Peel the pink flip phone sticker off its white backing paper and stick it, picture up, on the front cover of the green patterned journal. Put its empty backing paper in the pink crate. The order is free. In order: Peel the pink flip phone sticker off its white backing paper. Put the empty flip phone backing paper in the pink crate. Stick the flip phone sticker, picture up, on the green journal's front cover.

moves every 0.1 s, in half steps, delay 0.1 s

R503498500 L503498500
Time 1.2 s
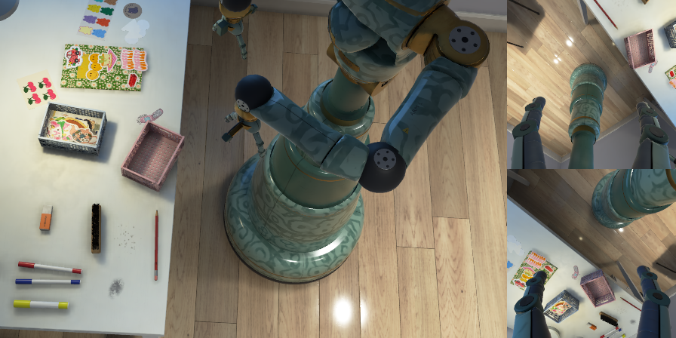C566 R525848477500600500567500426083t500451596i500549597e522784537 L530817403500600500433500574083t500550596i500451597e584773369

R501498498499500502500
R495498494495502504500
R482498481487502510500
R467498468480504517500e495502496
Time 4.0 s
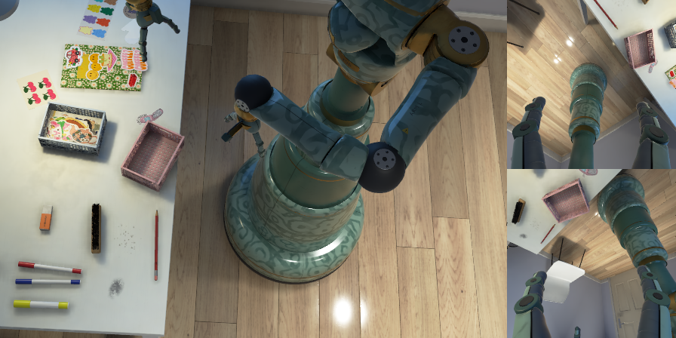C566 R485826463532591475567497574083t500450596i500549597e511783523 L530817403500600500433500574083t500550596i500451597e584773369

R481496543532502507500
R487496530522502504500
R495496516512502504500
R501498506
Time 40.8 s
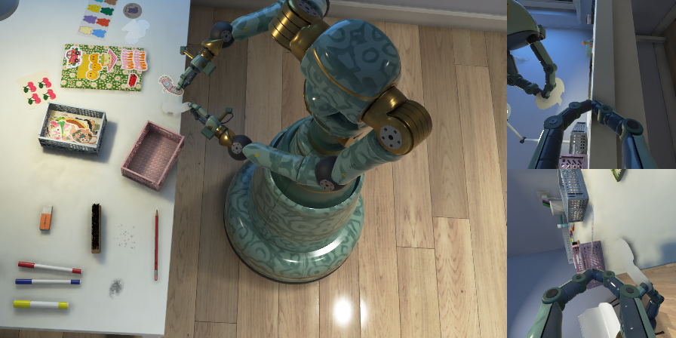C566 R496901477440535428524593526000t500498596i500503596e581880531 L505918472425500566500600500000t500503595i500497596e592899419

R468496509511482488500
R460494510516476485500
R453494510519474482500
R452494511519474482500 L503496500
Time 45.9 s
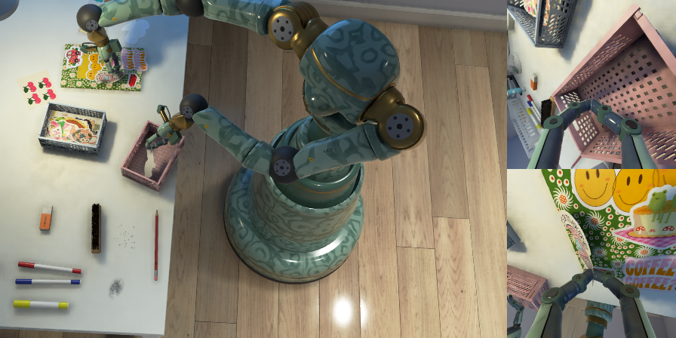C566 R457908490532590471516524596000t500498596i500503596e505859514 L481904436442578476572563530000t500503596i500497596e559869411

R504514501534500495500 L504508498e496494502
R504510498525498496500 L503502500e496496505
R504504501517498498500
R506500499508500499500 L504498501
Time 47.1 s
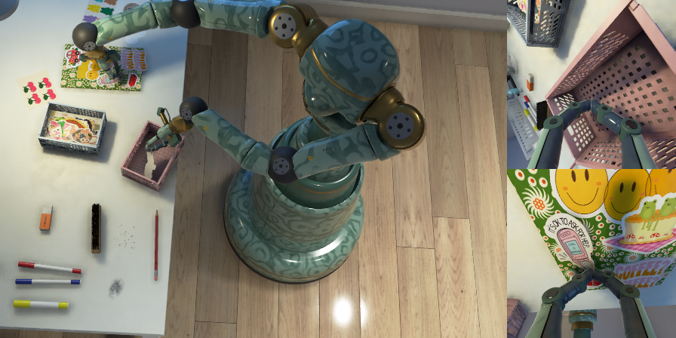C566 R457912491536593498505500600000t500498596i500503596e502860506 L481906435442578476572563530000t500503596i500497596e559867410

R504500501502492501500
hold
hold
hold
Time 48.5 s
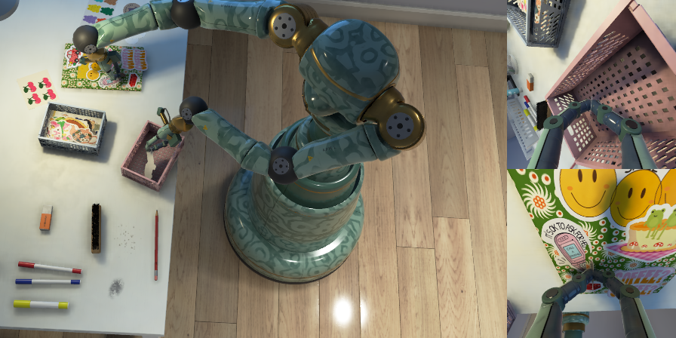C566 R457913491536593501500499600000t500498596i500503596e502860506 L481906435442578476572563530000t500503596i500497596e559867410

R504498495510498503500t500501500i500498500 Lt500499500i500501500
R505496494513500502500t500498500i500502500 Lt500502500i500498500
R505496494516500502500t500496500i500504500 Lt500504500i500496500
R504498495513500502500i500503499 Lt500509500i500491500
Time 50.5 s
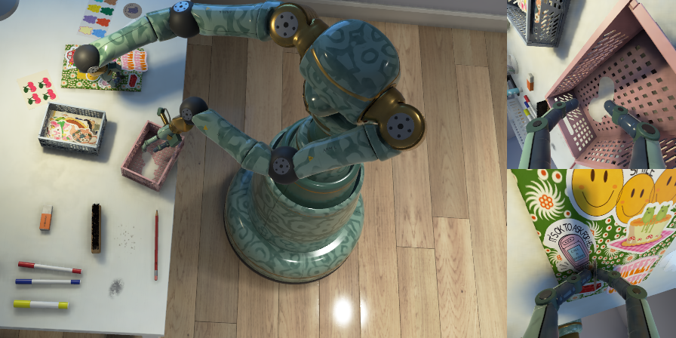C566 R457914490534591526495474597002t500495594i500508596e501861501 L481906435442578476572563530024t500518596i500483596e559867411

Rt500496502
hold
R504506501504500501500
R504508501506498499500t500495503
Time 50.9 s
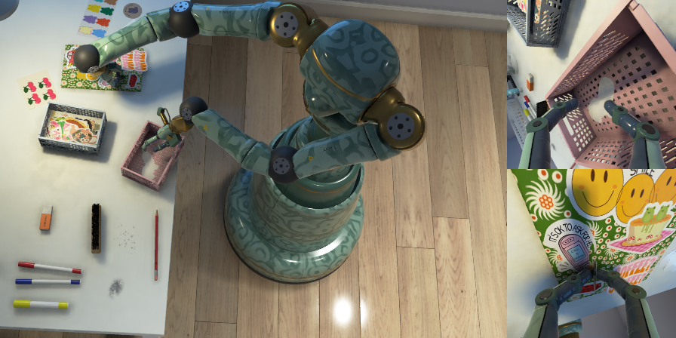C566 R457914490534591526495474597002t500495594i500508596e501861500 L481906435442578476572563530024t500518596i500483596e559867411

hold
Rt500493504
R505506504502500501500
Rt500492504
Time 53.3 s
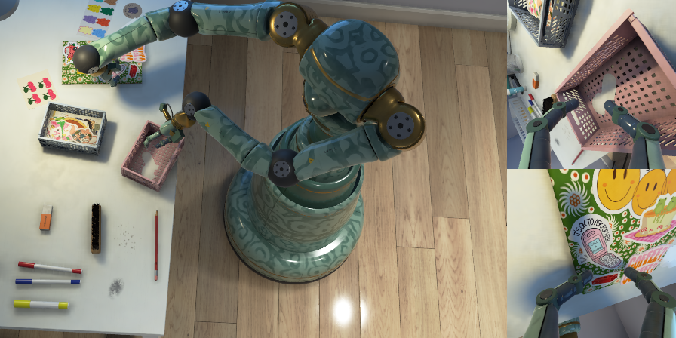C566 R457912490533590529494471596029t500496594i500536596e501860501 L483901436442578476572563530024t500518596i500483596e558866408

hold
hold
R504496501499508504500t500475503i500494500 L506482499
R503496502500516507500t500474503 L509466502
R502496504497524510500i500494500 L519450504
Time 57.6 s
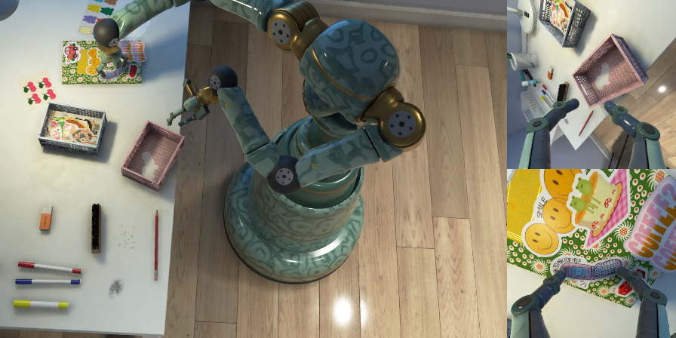C566 R455912495502600501584497555049t500470597i500530598e509853522 L496880441442578476572563530024t500518596i500483596e558862402

R527496510509500484500
R520500507507500490500
R512506504504500495500
R506508502
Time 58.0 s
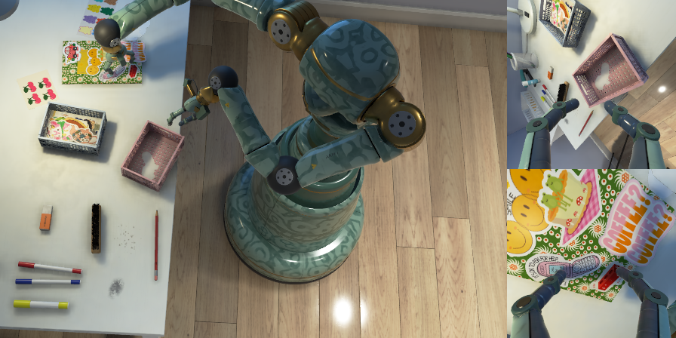C566 R459912497512599508583486555048t500470597i500529597e509852522 L496880441442578476572563530024t500518596i500483596e558862402

R504508501
R504510501
hold
hold
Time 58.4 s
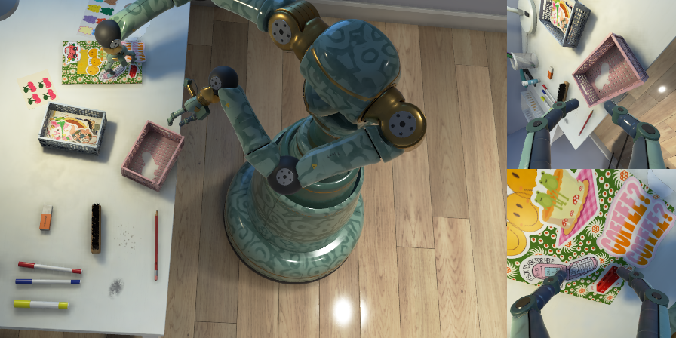C566 R460913497512599508583486554048t500471596i500529597e509853522 L496880441442578476572563530024t500518596i500483596e558862402

R504504501502500497500
R504496501
R503484502t500499501
R500468500500500500500
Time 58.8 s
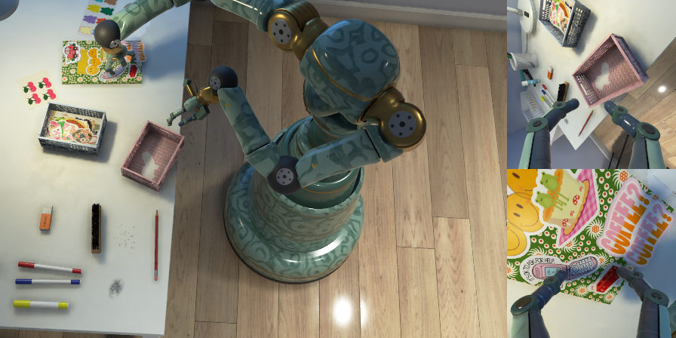C566 R459912497513599509582484554048t500470597i500529597e509853522 L496880441442578476572563530024t500518596i500483596e558862402

R495452494498500506500
R489442492496500509500
R484436491492500511500
R482436491490500513500
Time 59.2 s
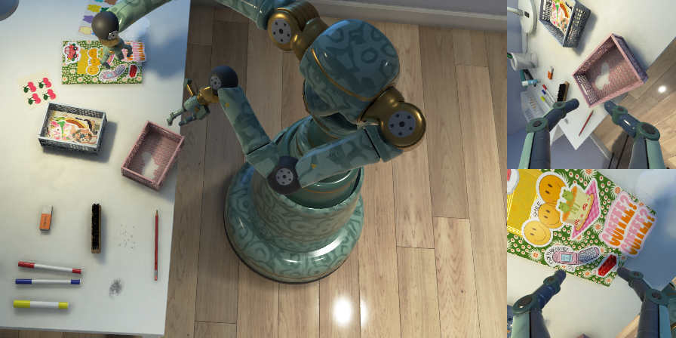C566 R457902496509599506583490555049t500470597i500529597e508849523 L496880441442578476572563530024t500518596i500483596e558862402

R485450494493500512500
R491468496496500509500
R497482498
hold
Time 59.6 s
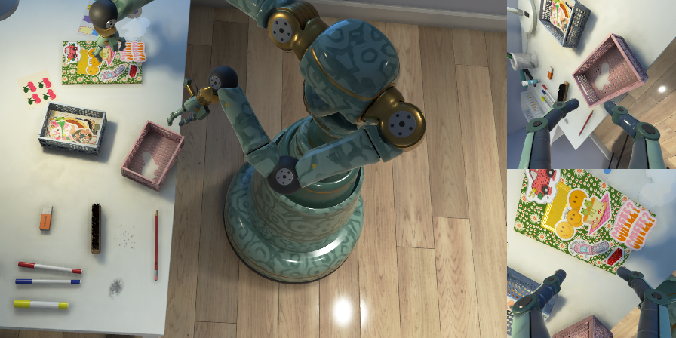C566 R453893494501600501584498555049t500470597i500529597e509845525 L496880441442578476572563530024t500518596i500483596e558862402

hold
hold
hold
hold
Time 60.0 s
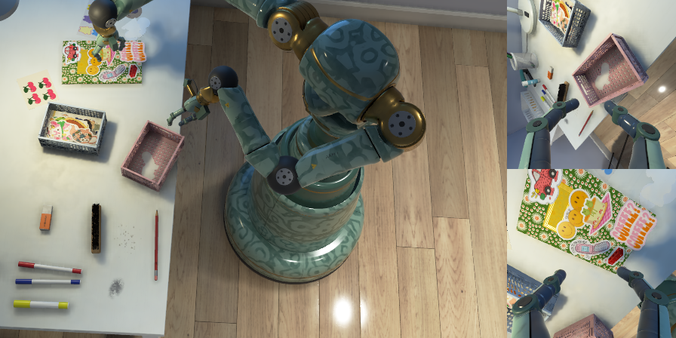C566 R453893494501600501584499555049t500470597i500529597e509845524 L496880441442578476572563530024t500518596i500483596e558862402

hold
hold
hold
hold
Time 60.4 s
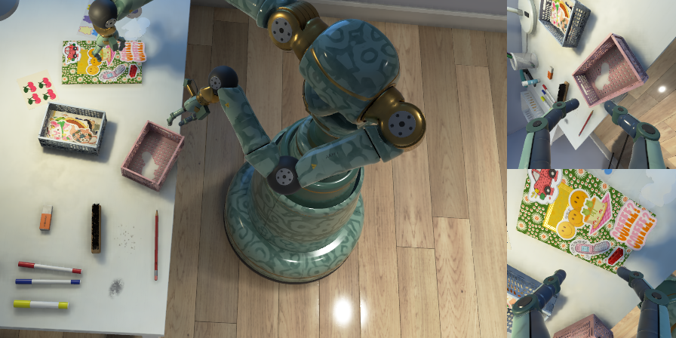C566 R453893494501600501584498555049t500470597i500529597e509845524 L496880441442578476572563530024t500518596i500483596e558862402

done
